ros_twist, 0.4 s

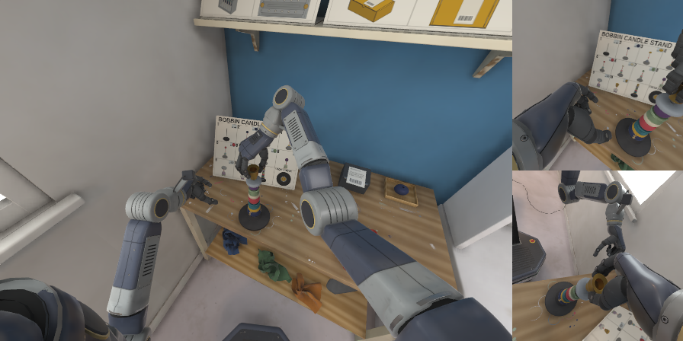R 548 58 272, -1 0 -100, -50 86 0, 28, tips 14 25 124, 24 68 125, 6 69 125, -10 43 56, -22 42 51. L 506 201 198, 30 -56 -77, -88 -48 0, 44, tips 15 -6 125, 15 -87 125, 6 -43 75, -10 -40 66, -21 -39 60. Base. Camera 116 9 705, 71 7 -70, 10 -100 0

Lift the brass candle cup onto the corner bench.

right_twist: {linear: {x: -0.009, y: -0.018, z: 0.054}, angular: {x: 0.00, y: 0.00, z: 0.00}}
right_gripper: {position: 0.013}
right_thumb: {thumb_x: -0.004, thumb_y: -0.005, thumb_z: 0.001}
right_index: {index_x: 0.000, index_y: 0.000, index_z: 0.000}
right_middle: {middle_x: 0.000, middle_y: 0.000, middle_z: 0.000}
right_ring: {ring_x: 0.000, ring_y: 0.000, ring_z: 0.000}
right_little: {little_x: 0.000, little_y: 0.000, little_z: 0.000}
left_twist: {linear: {x: 0.003, y: -0.050, z: 0.030}, angular: {x: 0.00, y: 0.00, z: 0.00}}
left_gripper: {position: 0.042}
left_thumb: {thumb_x: 0.000, thumb_y: 0.000, thumb_z: 0.000}
left_index: {index_x: 0.000, index_y: 0.005, index_z: 0.000}
left_middle: {middle_x: 0.000, middle_y: 0.000, middle_z: -0.003}
left_ring: {ring_x: 0.000, ring_y: 0.000, ring_z: 0.000}
left_little: {little_x: 0.000, little_y: 0.000, little_z: 0.000}
cmd_vel: {linear: {x: 0.000, y: 0.000}, angular: {z: 0.000}}
